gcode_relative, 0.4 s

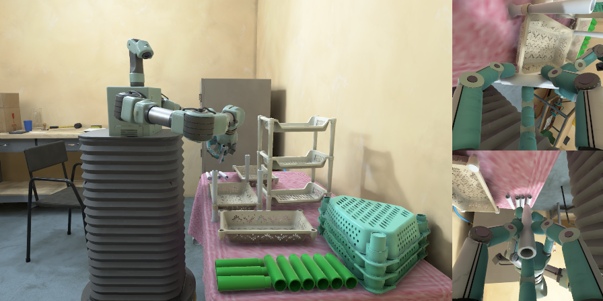R 405 -21 206, -18 69 -70, -93 13 36, 13, tips 0 -15 146, 11 7 146, -12 7 146. L 393 21 171, 25 -65 -72, 68 -41 60, 31, tips 0 29 147, 27 -12 147, -11 -6 144. Base. Camera 410 -1449 459, 1 98 -17, 100 -1 1

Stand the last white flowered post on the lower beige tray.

T1 G91 G1 X0.0 Y0.0 Z0.0 A0.0 B0.0 C0.0 S21.9
T1 M100 (thumb) 0.0 0.0 1.0
T1 M100 (middle) 0.2 -1.2 -0.4
T2 G91 G1 X-0.4 Y0.2 Z1.0 A0.0 B0.0 C0.0 S36.7
T2 M100 (thumb) 0.0 4.8 0.2
T2 M100 (index) 7.3 1.3 0.6
T2 M100 (middle) -11.7 -8.1 6.1
